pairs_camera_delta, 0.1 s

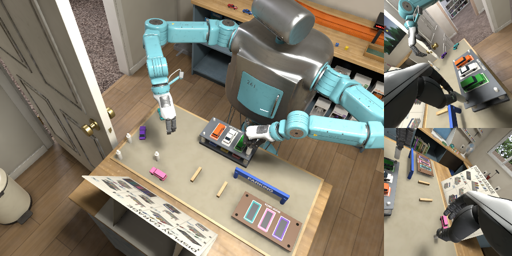R -84 -13 1073, -2 59 81, 23 79 -57, 34, tips 15 22 124, 21 71 125, 4 72 125. L 223 64 1061, -6 59 81, 95 27 -13, 0, tips 15 -37 124, 16 -57 125, 6 -44 67. Base. Camera 1910, 2 -59 -81

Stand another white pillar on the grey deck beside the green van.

R: position x=+0 y=+0 z=+0 grip=-1 thumb thumb_x=+0 thumb_y=+0 thumb_z=+0 index index_x=+0 index_y=+0 index_z=+0 middle middle_x=+0 middle_y=+1 middle_z=+0 | L: position x=+0 y=+2 z=+2 rotation rx=+0.4 ry=+0.2 rz=-0.1 thumb thumb_x=+1 thumb_y=-5 thumb_z=-2 index index_x=+1 index_y=+5 index_z=-1 middle middle_x=+0 middle_y=+0 middle_z=+0 | base forward=+0 left=+0 turn_left=+0.0
